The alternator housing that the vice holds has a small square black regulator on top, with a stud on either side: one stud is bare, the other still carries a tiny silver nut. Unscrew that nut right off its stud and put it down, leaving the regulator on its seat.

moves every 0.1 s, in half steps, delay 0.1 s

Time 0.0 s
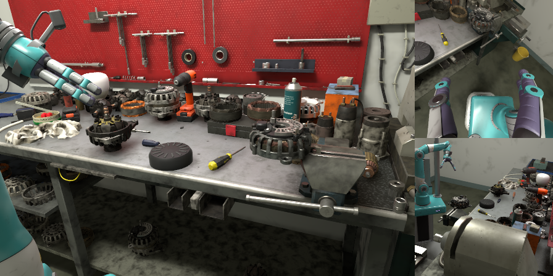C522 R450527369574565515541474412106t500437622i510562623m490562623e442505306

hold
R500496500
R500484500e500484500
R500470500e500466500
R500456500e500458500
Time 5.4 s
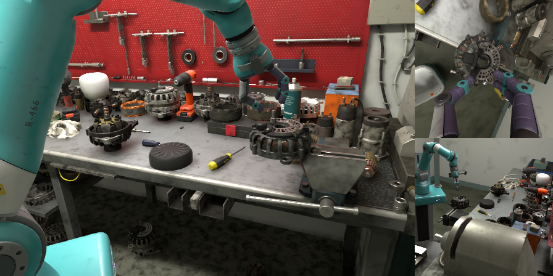C522 R531541396542588522589455510030t500477622i510522623m490522623e463486335

hold
hold
R502514505493490495500
R505528510487482489500
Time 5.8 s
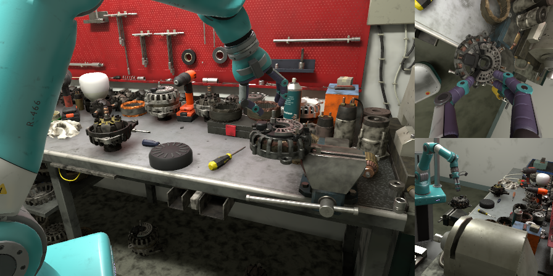C522 R531543396543587521587453514030t500477622i510522623m490522623e463487336

R503534514484478486500
R502530511486480486500
R502518507491488490500
R501506503
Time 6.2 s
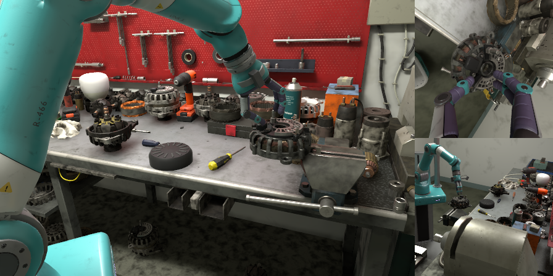C522 R532548398548585519580448530030t500477622i510522623m490522623e463488338

hold
hold
R503504497500508500500
R505508498500516500500
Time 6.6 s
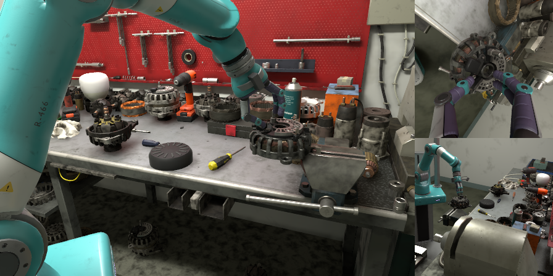C522 R532549398550585518580447529030t500477622i510522623m490522623e463488339

R504508500500518500500
R503506499500518500500
R504502500
R506502500
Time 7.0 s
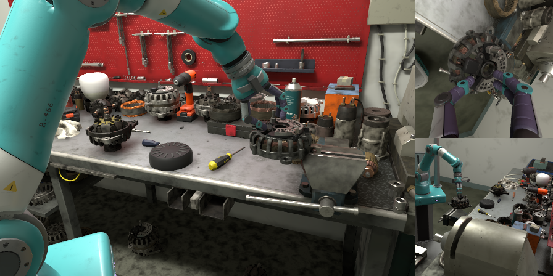C522 R533550398551585512583447520030t500477622i510522623m490522623e464489341

R506504500
R508504501
R510504502
R512504502
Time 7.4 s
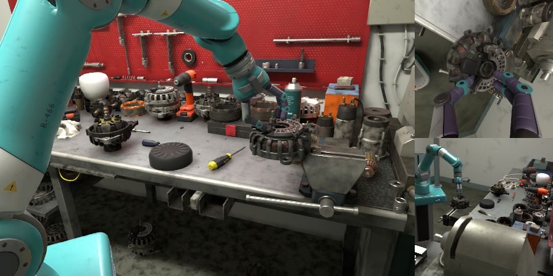C522 R534550398551585512583448520033t500475623i510522623m490522623e465490341

R516506502t500503499
R518508502
R523508502t500506499
R525510503t500508500
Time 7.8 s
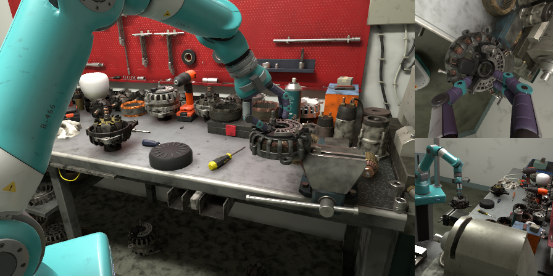C522 R535550398550586512583448519037t500470622i510522623m490522623e466491342

R523512502t500511500
R523512502t500513499
Rt500515499
R521514501t500517498
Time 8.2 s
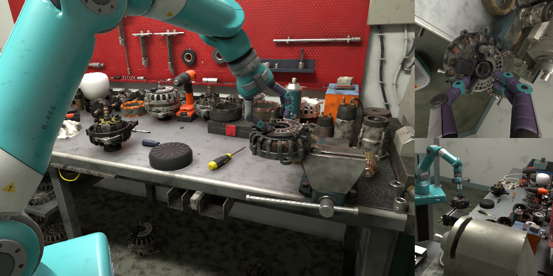C522 R535550398549586512584449519038t500469623i510522623m490522623e467491342

Rt500518498
R521514501500500496500t500519497
R521512501t500520497
R515512501t500521496
R506510502t500522496
R502506501t500522496
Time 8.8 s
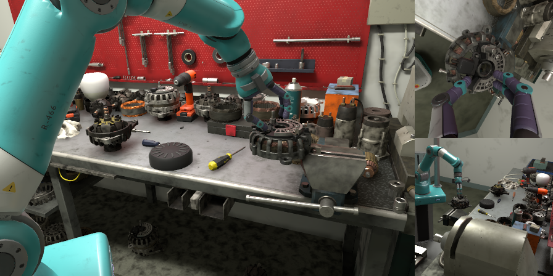C522 R534550398549586511584450519033t500474623i510522623m490522623e466491342

R500504500t500520495
R500500500t500519495
R503496499
R504496500t500511496
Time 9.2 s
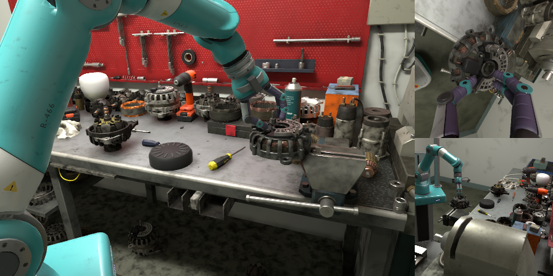C522 R533550398550586511583448519024t500483622i510522623m490522623e464490341

R504498501t500509496
Rt500496501
Rt500488503
Rt500487503
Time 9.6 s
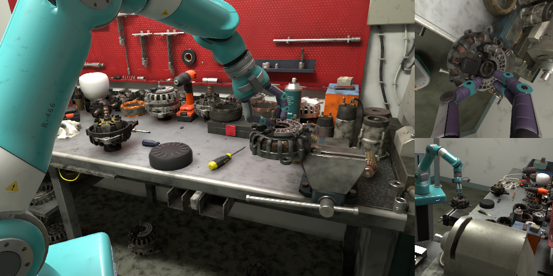C522 R533550398551585512583448519021t500486621i510522623m490522623e464489341

hold
hold
R498498499501500498500t500494501i500503500m500503500
R498496499499500497500
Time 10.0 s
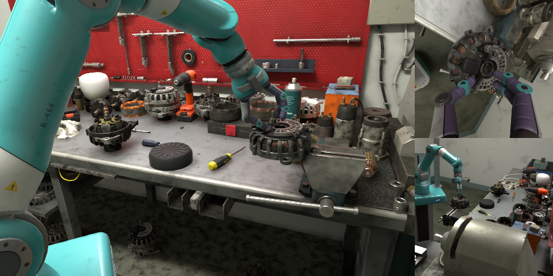C522 R533550398551585512583447519030t500477622i510522623m490522623e464489341

Rt500497500i500502500m500502500
R499500502
hold
Rt500501500
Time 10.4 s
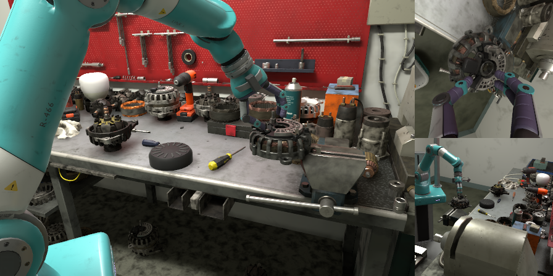C522 R533550398552585511582447520034t500475622i510524623m490524623e463489341

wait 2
R504502500
R509504499
R509502499
R508502501
